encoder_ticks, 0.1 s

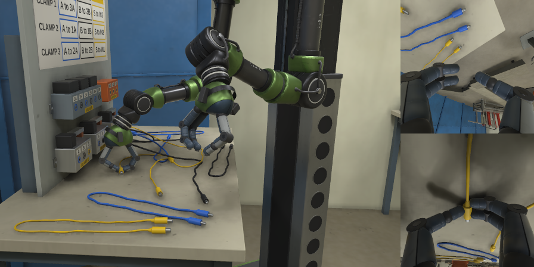R joints -14 2 83 -5 -44 -155, 530 -89 0, 2 20 -98, -100 8 0, 7, tips 0 -12 127, 12 12 128, -12 12 130. L joints 7 -6 120 -42 -99 -86, 464 346 182, 34 7 -94, -27 96 -3, 26, tips 0 22 130, 12 -21 131, -12 -21 131. Torso joints 770. Base. Camera 778 987 405, -43 -87 -25, -90 44 1
1889,2067,2994,1988,1552,289,7,0,-12,127,12,12,128,-12,12,130,2130,1984,3418,1575,925,1067,26,0,22,130,12,-21,131,-12,-21,131,770,0,0,2048

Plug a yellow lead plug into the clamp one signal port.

1889,2063,3005,1991,1544,286,0,0,-3,122,12,6,126,-12,5,126,2130,1984,3419,1574,924,1067,26,0,22,130,12,-21,131,-12,-21,131,770,0,0,2048
